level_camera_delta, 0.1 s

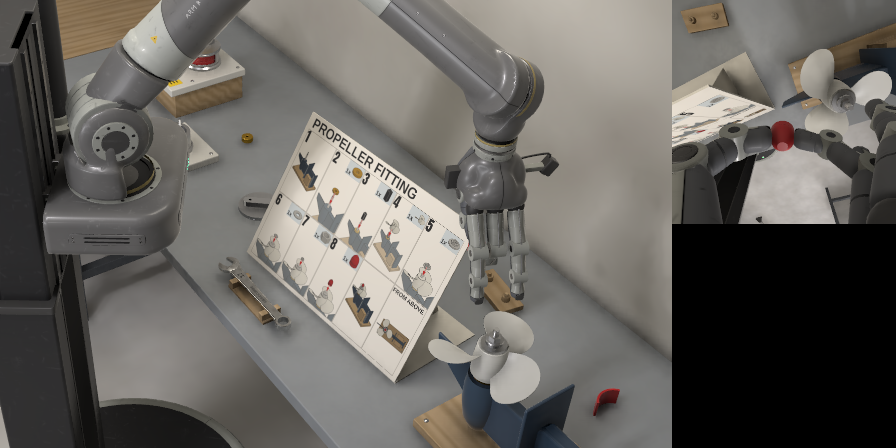R 260 1000 1211, 0 100 0, 21 0 -98, 18, tips 0 -23 158, 30 95 176, 0 18 160, -30 94 176. Base. Camera 1308, 3 62 78, 100 -5 0

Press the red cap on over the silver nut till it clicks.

R510517452500505499485t500512494i500500500m500482490r500500500 B500500500
